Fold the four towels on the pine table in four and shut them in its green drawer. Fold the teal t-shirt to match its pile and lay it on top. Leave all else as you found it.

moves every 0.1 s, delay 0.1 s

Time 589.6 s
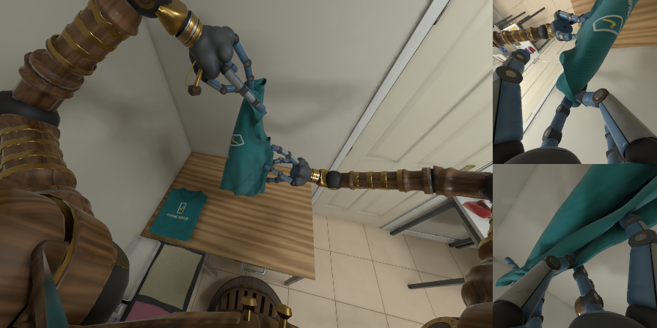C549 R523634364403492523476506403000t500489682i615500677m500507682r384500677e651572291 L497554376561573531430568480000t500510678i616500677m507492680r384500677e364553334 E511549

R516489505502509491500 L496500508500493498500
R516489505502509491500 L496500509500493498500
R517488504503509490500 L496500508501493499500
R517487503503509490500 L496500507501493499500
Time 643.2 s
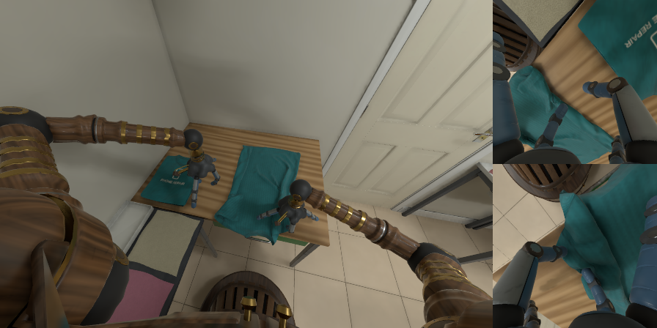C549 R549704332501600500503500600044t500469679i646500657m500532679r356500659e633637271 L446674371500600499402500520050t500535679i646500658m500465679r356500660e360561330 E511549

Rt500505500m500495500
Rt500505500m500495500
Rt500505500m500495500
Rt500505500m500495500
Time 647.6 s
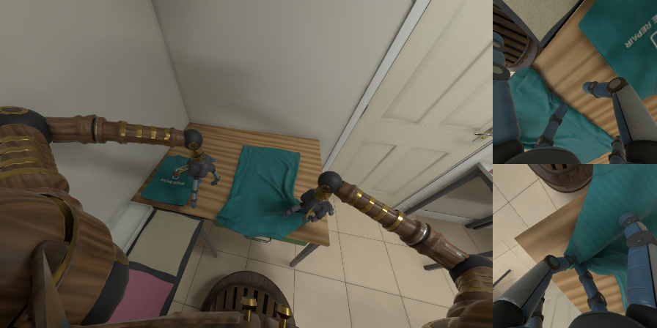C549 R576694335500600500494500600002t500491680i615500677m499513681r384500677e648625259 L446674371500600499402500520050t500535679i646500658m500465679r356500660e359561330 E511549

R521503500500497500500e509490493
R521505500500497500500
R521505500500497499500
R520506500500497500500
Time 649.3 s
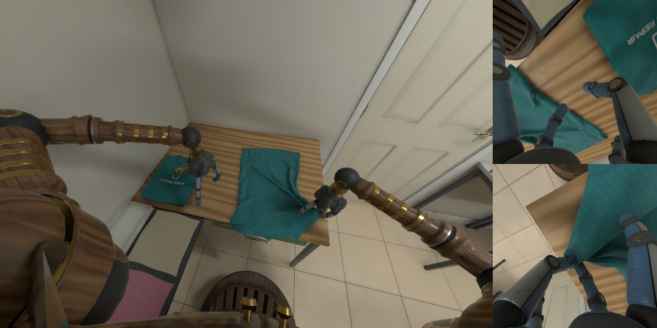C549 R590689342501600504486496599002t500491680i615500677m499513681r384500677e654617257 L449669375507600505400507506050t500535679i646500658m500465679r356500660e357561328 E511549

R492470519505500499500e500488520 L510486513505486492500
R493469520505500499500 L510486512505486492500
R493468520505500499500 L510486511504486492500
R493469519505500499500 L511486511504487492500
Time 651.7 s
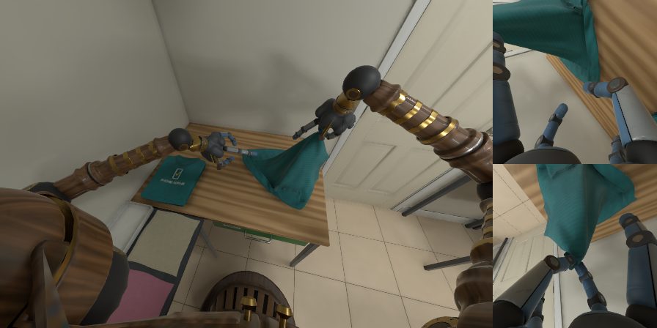C549 R578604391510588545483456588002t500492680i615500677m499513681r384500677e648575296 L482640395562563546488566426050t500535679i646500658m500465679r356500660e351608305 E511549

R499464512504500500500e495482509 L512490501496495485500
R499463512505500500500e495481508 L512490501497494485500
R499464512505500499500e494481509 L513489501497494485500e512527490
R499463512505500499500e493481509 L513489501497495485500
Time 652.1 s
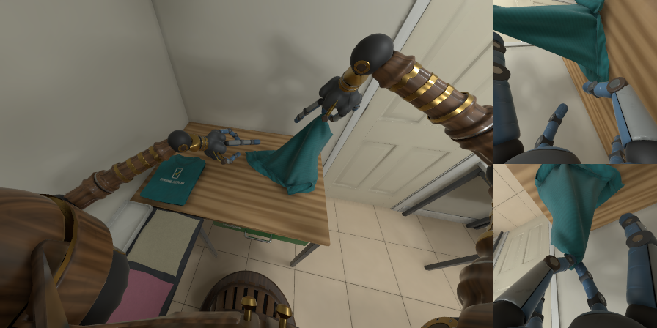C549 R578588397511586551483451586002t500492680i615500677m499513681r384500677e646565300 L488635396571551548509562422050t500535679i646500658m500465679r356500660e355620301 E511549

R499464512505500499500e492482509 L513491501497495485500
R499465512505500499500e492480508 L513491501496494485500
R498464512505500499500 L513489501496494485500
R498462512505500499500 L513489501497495485500
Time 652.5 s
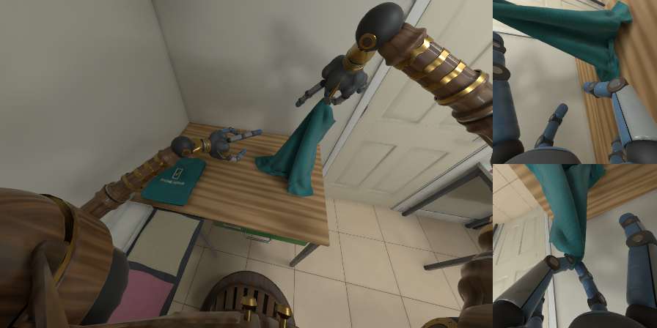C549 R577572403512582556482446582002t500492680i615500677m499513681r384500677e642556303 L494631397577537552529552420050t500535679i646500658m500465679r356500660e362633296 E511549

R499464512504500499500 L513490501497495485500
R499463512505500499500 L513490501497494485500
R499465512505500499500e491481506 L513490501497494486500
R499471509504500499500e493483504 L510492500497495488500
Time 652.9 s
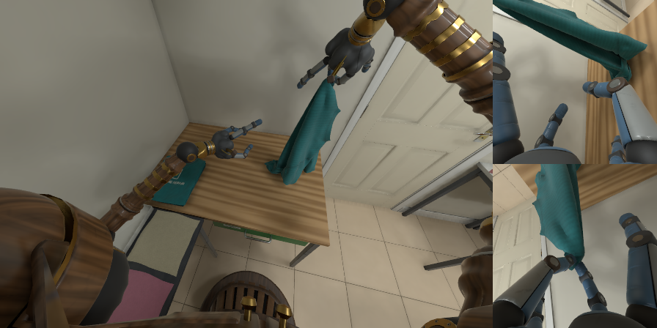C549 R577557410513578561481442579002t500492680i615500677m499513681r384500677e638548306 L499627398579523556546539420050t500535679i646500658m500465679r356500660e373646290 E511549

R499479506503500500500e494490504 L507494500498497491500
R499489502
R500496500 L501498499
hold
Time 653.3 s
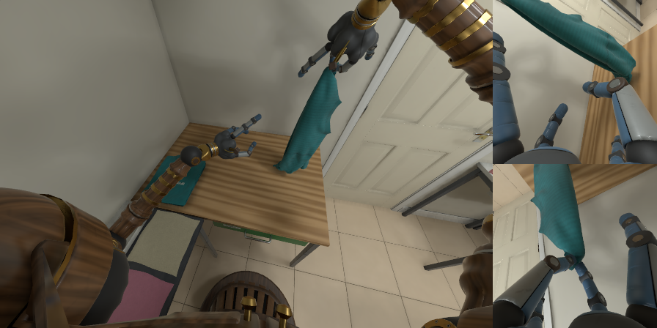C549 R576552412513577562481440578002t500492680i615500677m499513681r384500677e637545307 L501625399579518558551534421050t500535679i646500658m500465679r356500660e377651288 E511549

hold
hold
hold
R500499497
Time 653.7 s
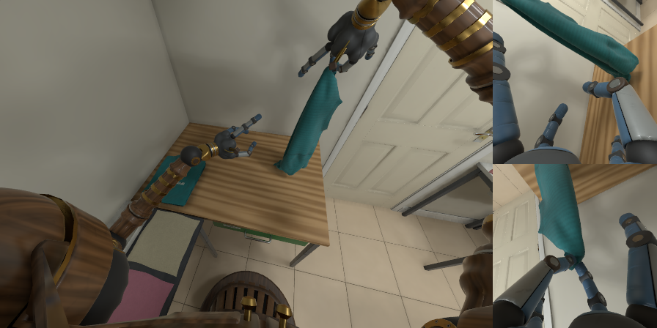C549 R576552412513577563481440578002t500492680i615500677m499513681r384500677e637545307 L501625399579518558551534421050t500535679i646500658m500465679r356500660e377651288 E511549

hold
hold
hold
hold
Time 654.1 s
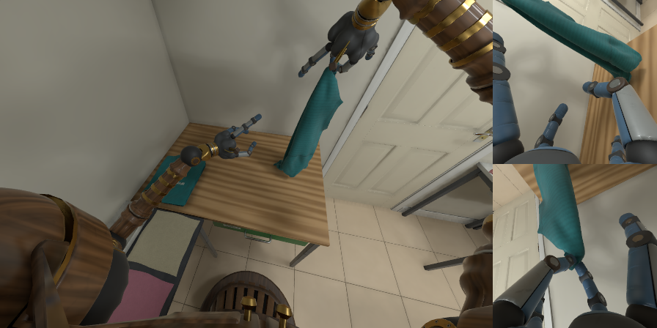C549 R576552411513577563481440578002t500492680i615500677m499513681r384500677e637545307 L501625399579518558551534421050t500535679i646500658m500465679r356500660e377651288 E511549

hold
R500498498
R500495498e499497501 L500496499e501497502
R500490498e499492501 L500491499e501492502
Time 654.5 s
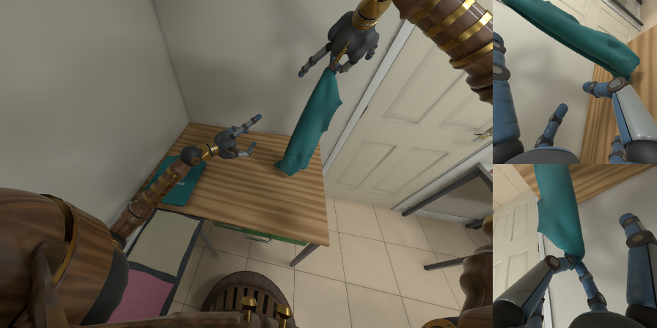C549 R576552411513577563481440578002t500492680i615500677m499513681r384500677e637545306 L501625399579518558551534421050t500535679i646500658m500465679r356500660e378651288 E511549

R500485498e499487501 L500486498e501486502
R500481498e499483502 L500482498e500481502
R500477498e498480502 L500478498e500478503
R500474498e498478502 L500474499e501478505
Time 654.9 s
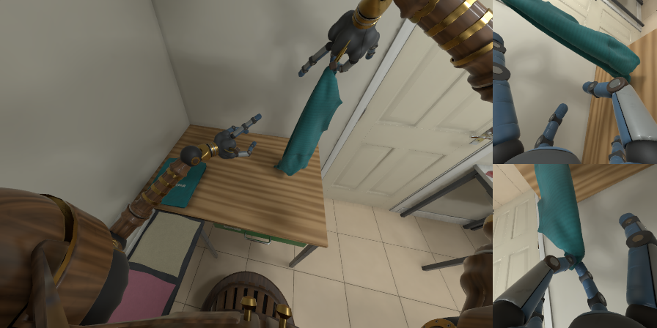C549 R576551411513577563481440578002t500492680i615500677m499513681r384500677e637545306 L501625399579518558551534421050t500535679i646500658m500465679r356500660e377651288 E511549

R500474499e497478502 L500473499e501478505
R500476499e498480502 L501477499e501478503
R500477498e499480502 L500478499e500478502
R500477498e499480501 L500478499e500478502
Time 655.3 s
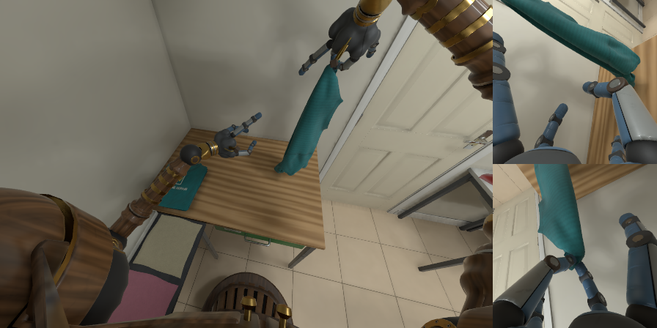C549 R576550411513577563481440578002t500492680i615500677m499513681r384500677e637544307 L501623399579518558551534421050t500535679i646500658m500465679r356500660e378651288 E511549

R500477498e499479501 L500477498e500478502
R500477498e499479502 L500477498e500478502
R500477498e499480502 L500478499e500478503
R500479498e499481502 L500479499e500479502
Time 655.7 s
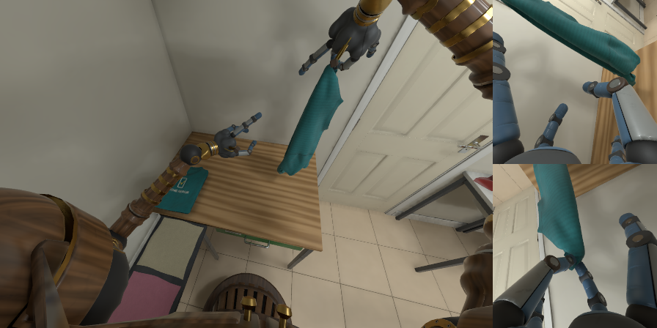C549 R576550411513577563481440578002t500492680i615500677m499513681r384500677e637544307 L501623399579518558551534421050t500535679i646500658m500465679r356500660e378651288 E511549

R500479499e499481502 L500479499e500479502
R500477499e498480502 L500478499e500478503
R500478498e499480502 L500479499e500478502
R500477498e499480501 L500478498e500478502
